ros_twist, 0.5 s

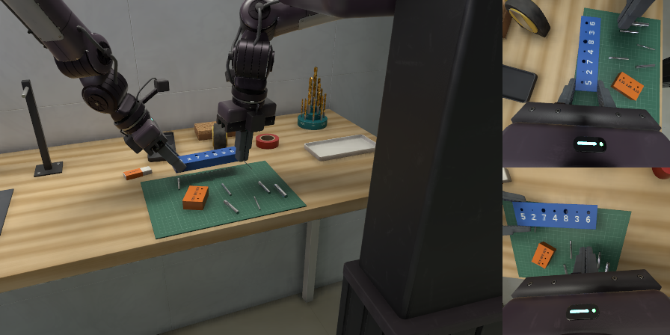R 366 101 872, 13 9 -99, 27 -96 -5, 1. L 411 236 854, 8 -57 -82, -99 -14 0, 40. Base. Camera -388 287 1239, 86 -23 -46, -27 -96 -1

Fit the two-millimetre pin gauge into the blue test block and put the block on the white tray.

right_twist: {linear: {x: 0.060, y: -0.066, z: 0.175}, angular: {x: 0.49, y: -0.74, z: -0.08}}
right_gripper: {position: 0.000}
left_twist: {linear: {x: 0.022, y: -0.101, z: 0.079}, angular: {x: 0.00, y: 0.00, z: 0.00}}
left_gripper: {position: 0.030}
cmd_vel: {linear: {x: 0.000, y: 0.000}, angular: {z: 0.000}}
